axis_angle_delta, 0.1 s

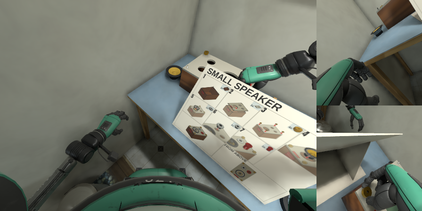R 425 -338 154, 0 -1 -100, 30 95 -1, 3, tips 3 33 124, 27 57 126, 7 45 70, -10 42 62, -22 41 56. L 369 166 -6, 39 -15 -91, -84 35 -41, 46, tips 15 -17 124, 21 -77 125, 4 -77 125, -13 -77 121, -27 -79 109. Base. Head 0 50. Camera 122 -10 527, 56 1 -83, 0 -100 -1

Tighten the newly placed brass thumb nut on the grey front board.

right position: 0.0 0.0 0.0; gripper: 0.0; thumb: 1.2 0.8 -0.2; index: -0.5 -0.8 -0.4; middle: 0.0 0.0 -0.1; ring: 0.0 0.0 0.0; little: 0.1 0.0 -0.1
left position: 0.0 0.0 0.0; gripper: 4.6; thumb: 0.0 0.0 0.0; index: 0.0 -0.1 0.1; middle: 0.1 0.0 0.0; ring: 0.0 0.0 0.0; little: 0.0 0.0 0.0
base: 0.0 0.0 0.0
